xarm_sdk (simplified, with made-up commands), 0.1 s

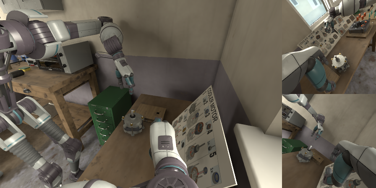R 771 -64 170, -9 56 -82, -14 81 57, 19, tips 24 31 133, 25 86 135, 8 54 93. L 534 226 194, 0 0 -100, -85 53 0, 46, tips 20 -13 152, 21 -103 153, 9 -54 93. Base. Camera 811 -359 535, -27 82 -51, 96 28 -4
right.set_servo_cartesian([771.1, -63.6, 169.7, 145.4, 0.2, -170.4])
right.set_gripper_position(136)
right.move_thumb(24.4, 30.7, 133.4)
right.move_index(25.4, 86.2, 135.1)
right.move_middle(8.4, 54.2, 92.5)
left.set_servo_cartesian([534.1, 226.1, 194.1, 179.9, 0.0, -122.1])
left.set_gripper_position(327)
left.move_thumb(20.2, -12.6, 152.4)
left.move_index(21.0, -102.9, 153.1)
left.move_middle(8.9, -54.5, 92.9)
base.move(0.0, 0.0, 0.0)

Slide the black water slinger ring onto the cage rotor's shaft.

finish()
